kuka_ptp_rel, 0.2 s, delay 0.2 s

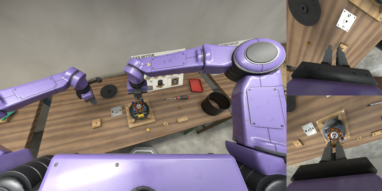R joints 114 12 68 101 87 84 51, 416 30 229, 0 0 -100, 10 -100 0, 15. L joints 111 73 59 120 62 93 -42, 426 306 172, 0 0 -100, -87 -50 0, 17. Torso joints 832. Base. Head 0 57. Camera 119 0 714, 54 0 -84, 0 -100 0

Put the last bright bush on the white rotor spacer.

R: PTP_REL {A1 -0.31, A2 -0.21, A3 -0.18, A4 -0.23, A5 -0.14, A6 -0.25, A7 0.10}
R: GRIP(0.0)
L: PTP_REL {A1 -0.03, A2 -0.04, A3 0.00, A4 -0.09, A5 0.04, A6 -0.04, A7 -0.04}
